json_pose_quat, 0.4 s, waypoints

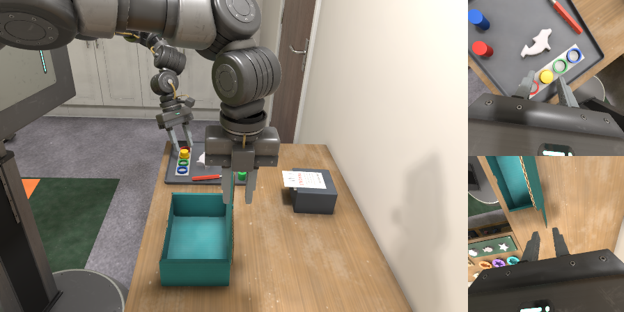R 659 -147 276, 0 0 -100, 96 27 0, 26. L 380 342 51, 36 -23 -90, -55 -84 0, 44. Base. Camera 738 -607 644, -16 83 -53, 97 22 5
{"right": {"position": [0.659, -0.147, 0.276], "rotation": [0.001, -0.605, -0.797, 0.001], "gripper": 0.026}, "left": {"position": [0.380, 0.342, 0.051], "rotation": [0.062, 0.934, -0.278, 0.213], "gripper": 0.044}, "base": [0.000, 0.000, 0.000]}

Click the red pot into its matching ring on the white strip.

{"right": {"rotation": [0.003, -0.603, -0.797, 0.000]}, "left": {"position": [0.409, 0.377, 0.092], "rotation": [0.035, 0.964, -0.155, 0.213]}, "base": [0.000, 0.000, -0.001]}
